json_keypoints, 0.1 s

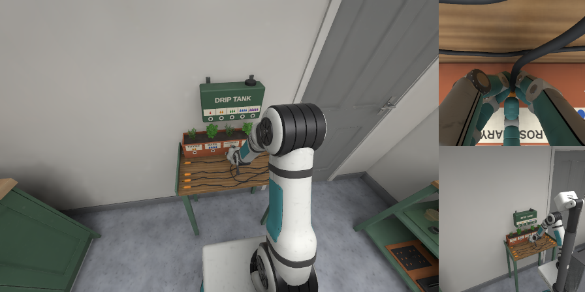R 657 2 48, 74 1 -67, 54 59 60, 15, tips 0 -12 147, 11 -3 151, 7 10 147, -13 18 146, -9 -3 149. Base. Camera 24 175 732, 72 -10 -68, -14 -99 0
{"arm": {"points": [567.4, 1.1, 127.9, 647.2, -8.5, 37.1, 665.9, 12.0, 58.0], "thumb": [0.0, -11.5, 147.4], "index": [10.8, -2.9, 150.9], "middle": [7.0, 9.9, 146.6], "ring": [-13.4, 17.9, 146.3], "little": [-9.2, -2.9, 148.6]}, "base": [0.0, 0.0, 0.000]}

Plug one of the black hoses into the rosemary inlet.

{"arm": {"points": [568.5, 1.5, 127.9, 652.3, -3.7, 41.6, 663.1, 8.1, 53.6], "thumb": [0.0, -2.7, 143.5], "index": [0.3, 0.0, 141.8], "middle": [1.0, 2.0, 141.7], "ring": [-8.4, 12.1, 143.3], "little": [3.8, 1.3, 142.4]}, "base": [0.1, 0.0, 0.000]}
